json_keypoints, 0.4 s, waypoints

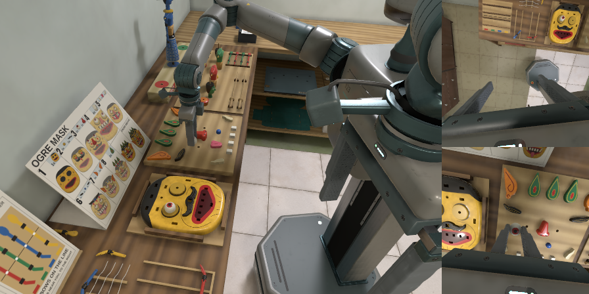R 567 -208 81, -1 -1 -100, -25 -97 1, 32. L 377 435 469, 0 0 -100, 0 -100 0, 128. Base. Camera 564 605 795, -9 -73 -68, -99 11 2
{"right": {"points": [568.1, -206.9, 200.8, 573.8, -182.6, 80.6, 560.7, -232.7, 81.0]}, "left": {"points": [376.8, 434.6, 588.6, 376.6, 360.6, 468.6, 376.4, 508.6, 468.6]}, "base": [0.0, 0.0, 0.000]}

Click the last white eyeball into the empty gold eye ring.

{"right": {"points": [612.9, -76.4, 198.9, 615.4, -66.7, 78.9, 610.3, -86.0, 78.9]}, "left": {"points": [377.0, 435.7, 588.3, 376.7, 361.5, 468.5, 376.5, 509.5, 468.2]}, "base": [-0.2, -0.1, 0.000]}
